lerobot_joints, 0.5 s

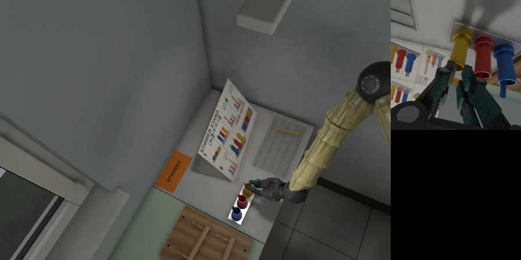R joints 118 45 12 127 2 46 131, 648 -339 149, 67 1 -75, -3 100 -1, 15. Torso joints 803. Base. Camera 528 32 1467, 33 -34 -88, -86 -49 -13
{"j1.pos": 117.6, "j2.pos": 44.9, "j3.pos": 12.0, "j4.pos": 126.7, "j5.pos": 2.1, "j6.pos": 46.2, "j7.pos": 130.9, "grip.pos": 13, "t1.pos": 802.8, "forward.pos": 0.0, "left.pos": 0.0, "turn_left.pos": 0.0}

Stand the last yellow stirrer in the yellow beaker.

{"j1.pos": 126.5, "j2.pos": 41.2, "j3.pos": -1.4, "j4.pos": 130.9, "j5.pos": -8.5, "j6.pos": 44.1, "j7.pos": 116.6, "grip.pos": 13, "t1.pos": 802.5, "forward.pos": 0.2, "left.pos": 0.0, "turn_left.pos": 0.0}
